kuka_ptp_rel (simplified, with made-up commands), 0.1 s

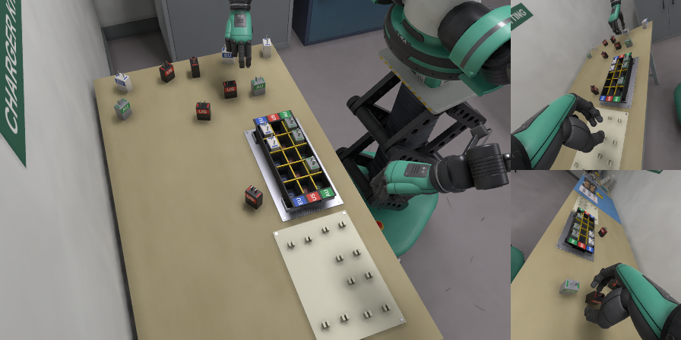R joints 79 78 -73 109 110 -59 -42, 468 -259 915, 1 2 -100, 42 91 2, 37, tips 15 21 124, 24 73 125, 6 73 126, -10 40 66, -21 39 60. L joints 59 107 -48 115 130 -60 -48, 402 371 1004, 3 -4 -100, -62 78 -5, 13, tips 15 -33 124, 24 -61 126, 6 -61 125, -10 -41 66, -22 -39 60. Torso joints 223. Base. Camera 857 701 1751, -24 -54 -80, -92 40 0

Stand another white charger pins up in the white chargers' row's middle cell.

R: PTP_REL {A1 -0.85, A2 1.40, A3 0.54, A4 -2.64, A5 1.89, A6 -0.94, A7 -3.46}
L: GRIP(13.7)
